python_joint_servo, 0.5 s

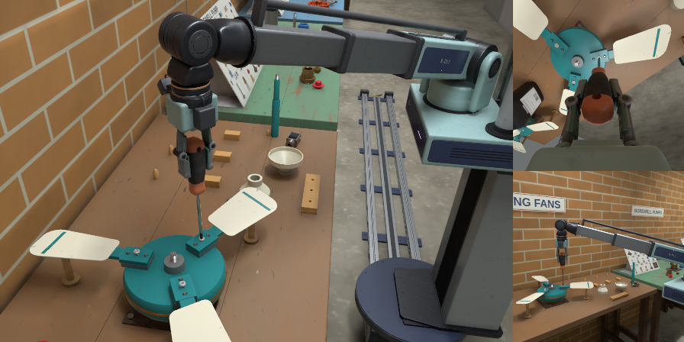R joints -46 103 215 215 0 -103 -91, 647 626 1152, 0 0 -100, -68 -73 0, 34. Torso joints 683. Base. Camera 448 1321 1601, 11 -83 -54, -99 -14 2
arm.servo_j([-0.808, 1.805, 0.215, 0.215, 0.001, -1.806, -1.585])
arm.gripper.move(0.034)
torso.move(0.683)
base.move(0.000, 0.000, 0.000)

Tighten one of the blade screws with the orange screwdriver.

arm.servo_j([-0.808, 1.805, 0.213, 0.213, -0.002, -1.804, -0.759])
arm.gripper.move(0.025)
